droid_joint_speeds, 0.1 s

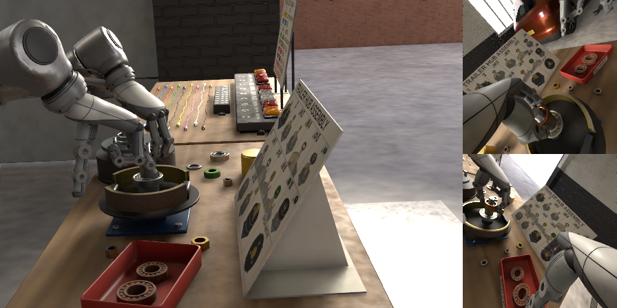R joints 88 88 -70 125 92 -58 31, 595 -277 193, 0 0 -100, 86 51 0, 73, tips 9 -10 133, 17 112 134, 7 47 80, -11 43 72. L joints 77 43 -55 123 62 -87 62, 594 4 142, -1 1 -100, -87 50 1, 33, tips 14 -25 134, 25 -74 136, 7 -74 135, -11 -47 60. Torso joints 545. Base. Camera 789 -1104 487, -2 95 -30, 100 1 -4

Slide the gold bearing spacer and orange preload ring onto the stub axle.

[0.00, 0.00, 0.00, 0.00, 0.00, 0.00, 0.00, 0.30, 0.000, 0.000, 0.000, 0.000, 0.000, 0.000, 0.000, 0.000, 0.000, 0.000, 0.000, 0.000, -0.13, -0.03, -0.09, 0.01, -0.18, 0.07, 0.01, 0.83, 0.000, 0.000, 0.000, 0.000, 0.000, 0.000, 0.000, 0.000, 0.000, 0.000, 0.000, 0.000, 0.000, 0.000, 0.000, 0.00]
